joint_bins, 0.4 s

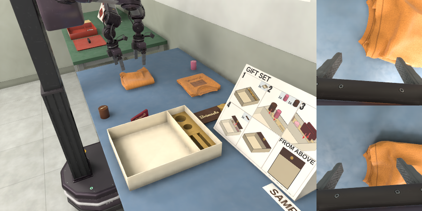R joints 74 -9 -113 59 -66 1 -25, 426 81 87, -9 0 -100, 10 -99 -1, 106. L joints 73 23 -120 114 -61 -36 4, 291 72 87, 12 0 -99, 10 -99 2, 106. Torso joints 902. Base. Camera 9 -1388 706, 27 80 -54, 92 -38 -9

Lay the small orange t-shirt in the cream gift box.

132 150 127 155 130 123 142 216 125 109 132 119 119 129 131 216 128 128 128 128
